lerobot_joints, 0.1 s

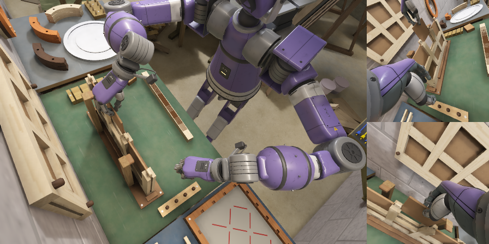R joints 97 35 -67 108 50 -100 71, 528 -104 348, -1 0 -100, 99 -17 -1, 1, tips 15 38 124, 24 54 125, 7 54 125, -10 42 56. L joints 89 67 -75 110 96 -55 -22, 453 203 252, 0 -1 -100, -51 86 0, 44, tips 15 -17 124, 24 -76 125, 7 -76 125, -10 -40 66. Torso joints 497. Base. Camera 689 253 927, -45 -26 -85, -70 70 15
{"right_j1.pos": 96.6, "right_j2.pos": 34.9, "right_j3.pos": -67.0, "right_j4.pos": 107.8, "right_j5.pos": 50.5, "right_j6.pos": -99.5, "right_j7.pos": 70.9, "right_grip.pos": 1, "right_thumb_x.pos": 15.3, "right_thumb_y.pos": 38.0, "right_thumb_z.pos": 123.7, "right_index_x.pos": 23.6, "right_index_y.pos": 54.2, "right_index_z.pos": 124.9, "right_middle_x.pos": 6.8, "right_middle_y.pos": 54.1, "right_middle_z.pos": 125.0, "right_ring_x.pos": -9.9, "right_ring_y.pos": 42.1, "right_ring_z.pos": 56.2, "left_j1.pos": 88.5, "left_j2.pos": 67.5, "left_j3.pos": -75.4, "left_j4.pos": 109.7, "left_j5.pos": 96.3, "left_j6.pos": -55.1, "left_j7.pos": -22.4, "left_grip.pos": 46, "left_thumb_x.pos": 15.0, "left_thumb_y.pos": -17.3, "left_thumb_z.pos": 124.2, "left_index_x.pos": 24.0, "left_index_y.pos": -76.3, "left_index_z.pos": 125.4, "left_middle_x.pos": 6.5, "left_middle_y.pos": -76.3, "left_middle_z.pos": 125.4, "left_ring_x.pos": -9.7, "left_ring_y.pos": -40.1, "left_ring_z.pos": 66.0, "t1.pos": 496.9, "forward.pos": 0.0, "left.pos": 0.0, "turn_left.pos": 0.0}

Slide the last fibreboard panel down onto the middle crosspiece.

{"right_j1.pos": 95.9, "right_j2.pos": 35.1, "right_j3.pos": -67.3, "right_j4.pos": 108.0, "right_j5.pos": 49.8, "right_j6.pos": -99.0, "right_j7.pos": 71.2, "right_grip.pos": 0, "right_thumb_x.pos": 17.2, "right_thumb_y.pos": 53.3, "right_thumb_z.pos": 118.1, "right_index_x.pos": 22.1, "right_index_y.pos": 47.7, "right_index_z.pos": 122.4, "right_middle_x.pos": 5.8, "right_middle_y.pos": 46.1, "right_middle_z.pos": 121.0, "right_ring_x.pos": -9.9, "right_ring_y.pos": 41.3, "right_ring_z.pos": 56.5, "left_j1.pos": 88.5, "left_j2.pos": 67.4, "left_j3.pos": -75.4, "left_j4.pos": 109.7, "left_j5.pos": 96.3, "left_j6.pos": -55.1, "left_j7.pos": -22.4, "left_grip.pos": 46, "left_thumb_x.pos": 15.0, "left_thumb_y.pos": -17.3, "left_thumb_z.pos": 124.2, "left_index_x.pos": 24.0, "left_index_y.pos": -76.3, "left_index_z.pos": 125.4, "left_middle_x.pos": 6.5, "left_middle_y.pos": -76.4, "left_middle_z.pos": 125.4, "left_ring_x.pos": -9.7, "left_ring_y.pos": -40.4, "left_ring_z.pos": 65.5, "t1.pos": 496.9, "forward.pos": 0.0, "left.pos": 0.0, "turn_left.pos": 0.0}
